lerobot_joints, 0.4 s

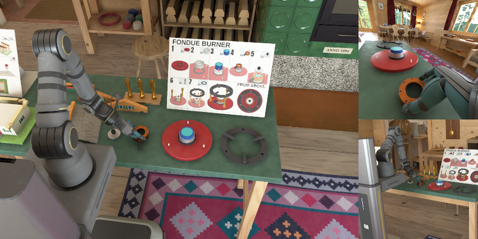R joints -10 41 -5 132 115 -49 39, 327 -130 21, 38 -45 -81, -76 -65 0, 41, tips 13 2 105, 13 76 107, 5 36 56. Torso joints 570. Base. Camera -402 -422 936, 66 12 -74, 14 -99 -3
{"j1.pos": -9.8, "j2.pos": 41.0, "j3.pos": -5.4, "j4.pos": 131.5, "j5.pos": 115.3, "j6.pos": -48.7, "j7.pos": 38.8, "grip.pos": 51, "thumb_x.pos": 12.7, "thumb_y.pos": 2.2, "thumb_z.pos": 104.9, "index_x.pos": 12.7, "index_y.pos": 75.8, "index_z.pos": 106.6, "middle_x.pos": 5.4, "middle_y.pos": 36.4, "middle_z.pos": 56.1, "t1.pos": 570.4, "forward.pos": 0.0, "left.pos": 0.0, "turn_left.pos": 0.0}

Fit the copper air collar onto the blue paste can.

{"j1.pos": -5.3, "j2.pos": 28.7, "j3.pos": -7.2, "j4.pos": 134.8, "j5.pos": 117.5, "j6.pos": -51.8, "j7.pos": 28.0, "grip.pos": 33, "thumb_x.pos": 13.8, "thumb_y.pos": 21.2, "thumb_z.pos": 104.1, "index_x.pos": 13.7, "index_y.pos": 57.7, "index_z.pos": 106.6, "middle_x.pos": 5.4, "middle_y.pos": 37.5, "middle_z.pos": 52.9, "t1.pos": 570.5, "forward.pos": 0.0, "left.pos": 0.0, "turn_left.pos": 0.0}
